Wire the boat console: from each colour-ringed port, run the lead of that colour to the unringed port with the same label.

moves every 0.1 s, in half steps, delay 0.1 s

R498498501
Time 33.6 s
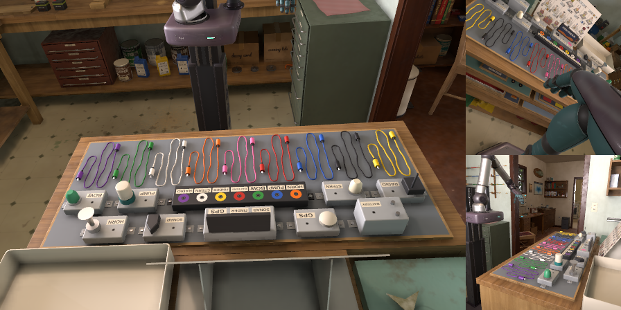C543 R543614567500600500488500401096t515488623i521606624m504606625r487607622l472604602e465521586

Rm500498500
Ri498500500m500481499r500489501l500498501
Ri496500500m500456485r500458494l502476507
Ri495500500m502445462r502437467l506446496
Rm502459456r503449447l507439468
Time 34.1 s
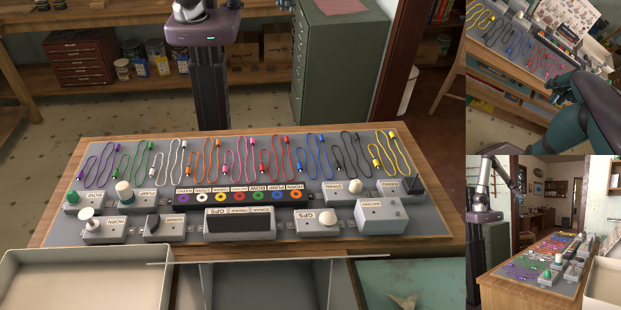C543 R543614567500600500488500401086t515488623i518605624m504572617r487577620l473589608e465521586

Ri498500500m502482469r502477457l505461455
Rl501488464
Rm500499494r500500496l500500486
Rm500500495r500500498l501500497
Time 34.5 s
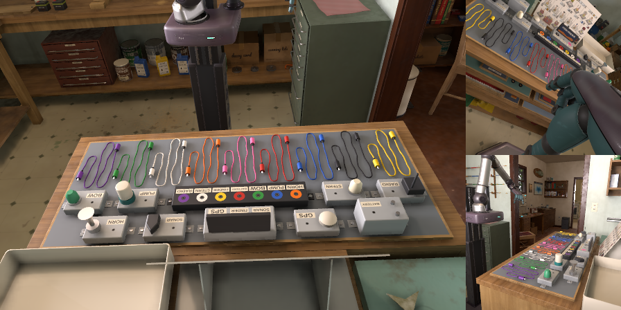C543 R543614567500600500488500401072t515488623i516605624m506543579r490540571l478538564e465521586

Rr500500498l501500498 B504502502
Rr500500498 B514508507
Rr500500498 B529516515
R501502491r500500498l500501499 B541523521
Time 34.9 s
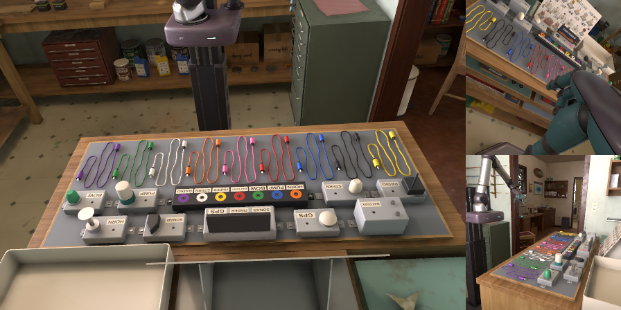C543 R544614566500600500490500401072t515488623i515605624m506544574r490540569l479538561e466521584

B549527525
Rr500500498l500501499 B551529526
Rr500501499 B548527525
B540523521
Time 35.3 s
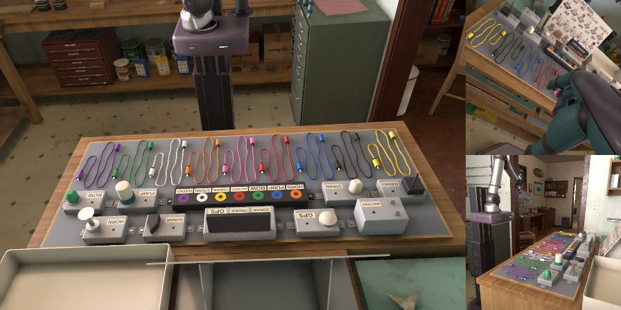C543 R557614550500600500497500400072t515488623i515605624m506544574r490540567l479539560e477521565

B529516515
B515508507
hold
hold
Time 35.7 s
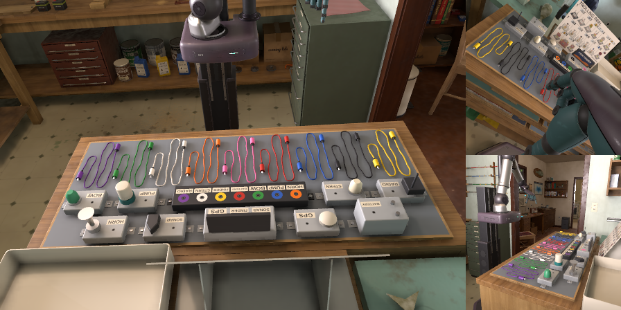C543 R564614542499600500500500400072t515488623i515605624m506544574r490540566l479539560e484521553

hold
hold
hold
hold
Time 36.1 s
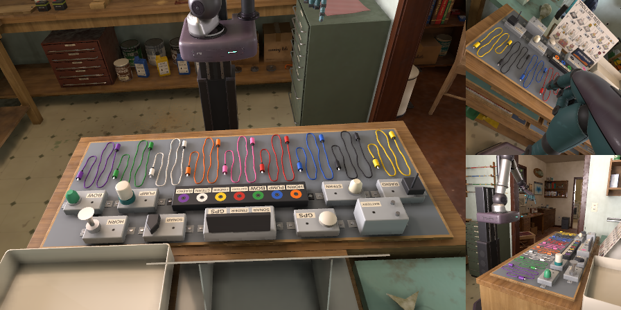C543 R563614543500600500500500400072t515488623i515605624m506544574r490540566l479539560e484521553

hold
hold
R486500487504490494500t500508502i500493502
R472504471507482486500t500512501i500489501
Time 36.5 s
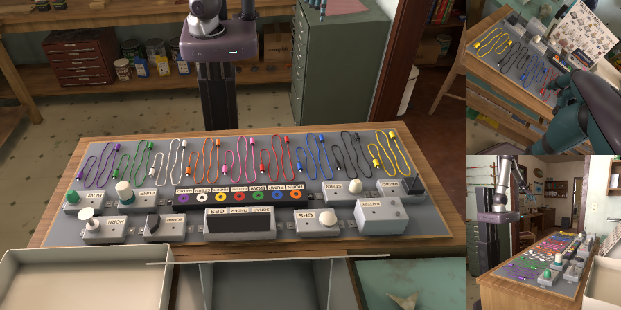C543 R563614543500600500500500400072t515488623i515605624m506544574r490540566l479539560e484521553

R453514446514470477500t500511501i500488501
R436524427521464467500t500510498i500488495
R423536411524464464500t500510493i500488488
R414544400526470463500t500512486i500487483
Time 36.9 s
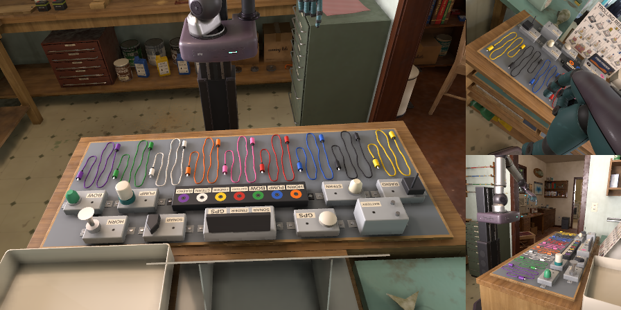C543 R557617535511599510516508402048t515503624i516588623m506544574r490540566l479539560e470519559

R412548396523482466500t501511484i501490487
R414548395521494472500t501511489i501490494
R417550396517504478500t501512495i501490499
R418550398514514483500t501510498i501495500
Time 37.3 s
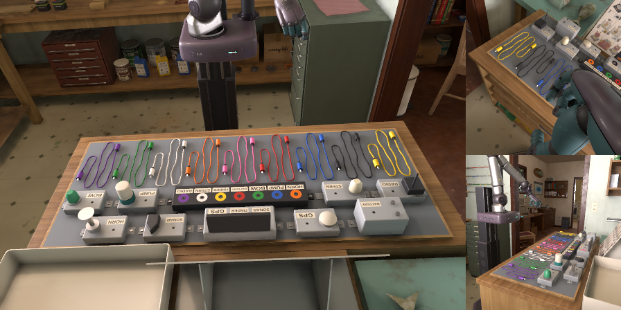C543 R544625520526593525528517406026t516518608i516573608m506544574r490540566l479539560e458519568

R417554401512522488500t501508499i501495500
R415556402510530493500t500504498i501493497m500500499r500500498l500500499
R412560400507536497500t499497500i500497500m500500501r500500499
R414562400506542498500t500499500m500500501
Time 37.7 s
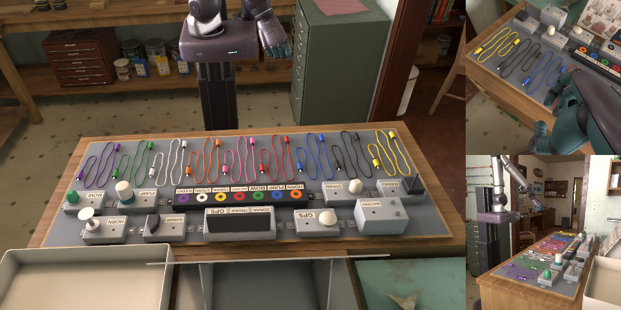C543 R531633504536589528518523404012t517527606i518565607m506543574r490540566l478539559e463519563

R420558410503544501500t500502499i500497499m500500501
R430552423501542502500t502515495i503486493m500500497r500500498l501500498
R441546434499540503500t500503499i500497499m500500499r500500501l501500500
R448542444498538501500t500498502i499505503m500500501r500500501l500500501
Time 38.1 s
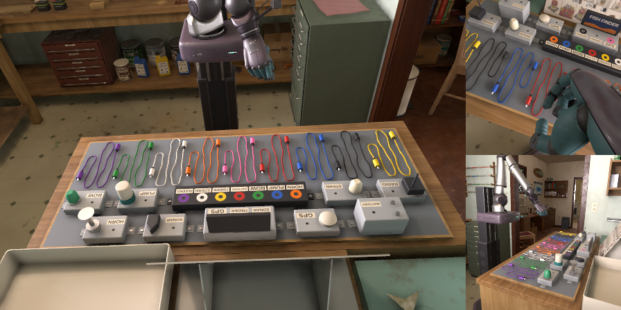C543 R520642490542588521496525403002t518533604i519557604m506543573r490540565l479539558e473519554

R456536453498532501500i498509504e489510433
R463528464498528501500e473510437
R469524468498524501500e470510445
R472520471498524501500i500501500e476510449
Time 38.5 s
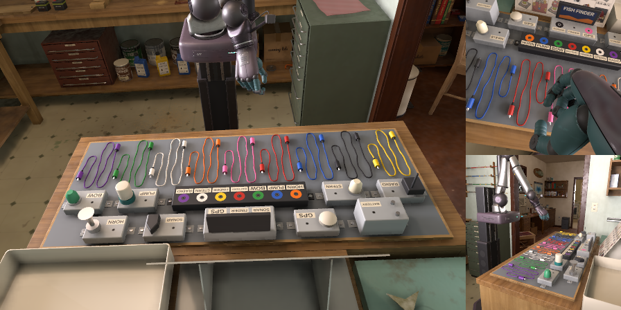C543 R513648482544589513478524405011t517528607i518565608m506543575r490540566l478539560e473521544

R469524468498528501500
R452540449496544502500
R436558427493564503500
R426572412489580505500
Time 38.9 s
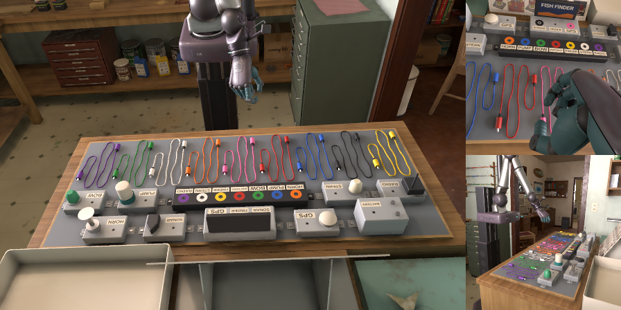C543 R508653475545589504461523411012t517528607i518566608m506543575r490540566l478539560e469523535

R423578411487586505500
R428578418483588507500
R433580424482590508500
R438582431480590509500
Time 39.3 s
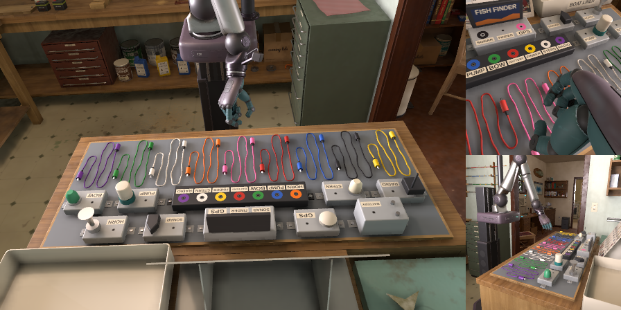C543 R496665460538590478425516436012t517528607i518566608m506543575r490540566l478539560e470532514

R442586435479590507500
R448592444477586508500
R458598453479578507500
R470592469485556506500
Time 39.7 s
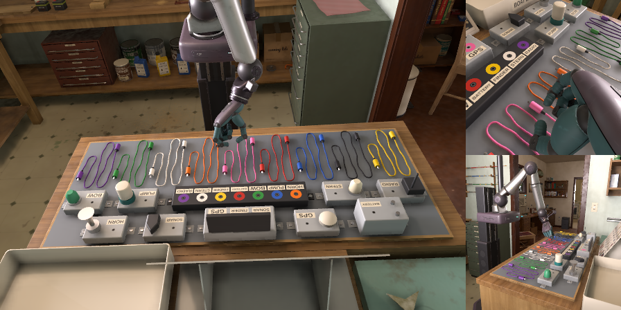C543 R486679448518587454403508478012t517528607i518566608m506543575r490540566l478539560e477548496

R482578484491532504500
R490550496
hold
R498508501
